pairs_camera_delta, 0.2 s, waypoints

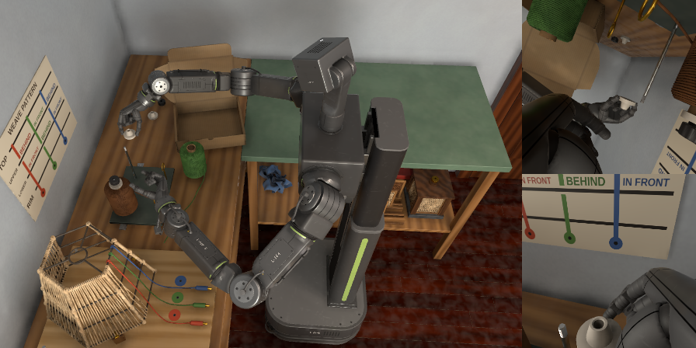R -455 -144 1566, -7 97 21, -99 -9 7, 24, tips 13 13 104, 13 62 105, 5 38 52, -8 35 47, -18 35 43. L -381 16 1416, -88 -48 -2, -29 57 -77, 38, tips 12 -5 105, 12 -74 106, 5 -36 63, -8 -34 55, -18 -33 50. Base. Camera 1358, 0 -61 -79

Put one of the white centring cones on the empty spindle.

R: position x=-1 y=+4 z=-3 grip=-15 thumb thumb_x=+1 thumb_y=+16 thumb_z=-3 index index_x=+2 index_y=-16 index_z=-4 middle middle_x=+0 middle_y=+0 middle_z=+0 ring ring_x=+0 ring_y=-1 ring_z=+1 little little_x=+0 little_y=+0 little_z=+0 | L: position x=+0 y=+0 z=+0 grip=-1 thumb thumb_x=+0 thumb_y=+0 thumb_z=+0 index index_x=+0 index_y=+0 index_z=+0 middle middle_x=+0 middle_y=+0 middle_z=-1 ring ring_x=+0 ring_y=+0 ring_z=-1 little little_x=+1 little_y=+0 little_z=+0 | base forward=+0 left=+0 turn_left=+0.0
